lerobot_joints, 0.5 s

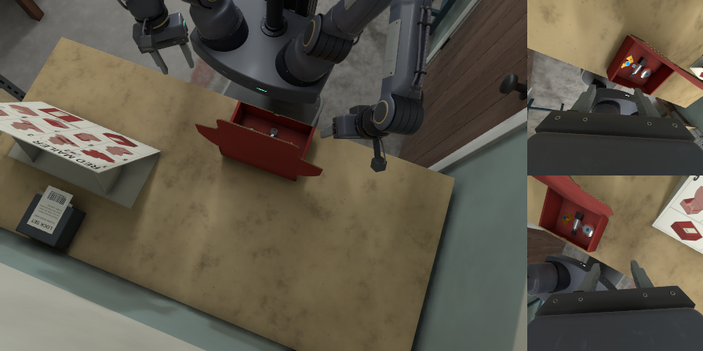R joints 7 -2 36 108 -7 69 -6, 343 -90 263, 13 26 -96, 60 -79 -13, 56. L joints 20 -3 -3 100 -2 86 8, 314 336 225, -6 -34 -94, 52 -81 26, 70. Torso joints 443. Base. Camera 689 309 1049, -23 -11 -97, -44 90 1
{"right_j1.pos": 7.2, "right_j2.pos": -1.6, "right_j3.pos": 36.4, "right_j4.pos": 108.1, "right_j5.pos": -7.3, "right_j6.pos": 68.8, "right_j7.pos": -6.2, "right_grip.pos": 51, "left_j1.pos": 19.7, "left_j2.pos": -3.3, "left_j3.pos": -3.4, "left_j4.pos": 100.4, "left_j5.pos": -1.6, "left_j6.pos": 86.1, "left_j7.pos": 8.4, "left_grip.pos": 63, "t1.pos": 442.7, "forward.pos": 0.0, "left.pos": 0.0, "turn_left.pos": 0.0}

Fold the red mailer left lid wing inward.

{"right_j1.pos": 7.6, "right_j2.pos": 5.8, "right_j3.pos": 35.0, "right_j4.pos": 106.1, "right_j5.pos": 7.0, "right_j6.pos": 59.7, "right_j7.pos": -51.0, "right_grip.pos": 51, "left_j1.pos": 29.9, "left_j2.pos": 6.4, "left_j3.pos": -13.9, "left_j4.pos": 95.0, "left_j5.pos": 16.8, "left_j6.pos": 91.7, "left_j7.pos": 17.8, "left_grip.pos": 63, "t1.pos": 442.7, "forward.pos": 0.0, "left.pos": 0.0, "turn_left.pos": 0.0}
